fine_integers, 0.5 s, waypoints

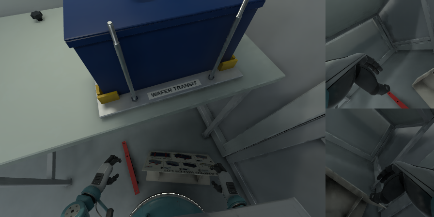R 279 -245 328, 30 11 -95, 94 -19 28, 45, tips 15 17 124, 21 77 125, 4 77 126. L 368 186 360, 24 -25 -94, -94 17 -29, 46, tips 15 -16 125, 21 -77 125, 4 -77 126. Base. Head -8 62. Camera 281 -9 1046, 46 -6 -88, -14 -99 0
27938,-24532,32753,22978,19206,4634,4514,1493,1670,12414,2102,7670,12507,399,7698,12554,36762,18551,36025,-19211,23813,-5500,4612,1480,-1613,12452,2081,-7714,12537,428,-7737,12563,0,0,0,-1376,10822

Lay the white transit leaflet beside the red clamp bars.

28511,-24432,30602,23099,19319,4564,4499,1510,1719,12415,2104,7688,12510,401,7707,12551,34607,5078,30590,-19199,24296,-5264,4579,1463,-1634,12466,2076,-7749,12602,426,-7671,12501,-5,18,1,-1354,10816
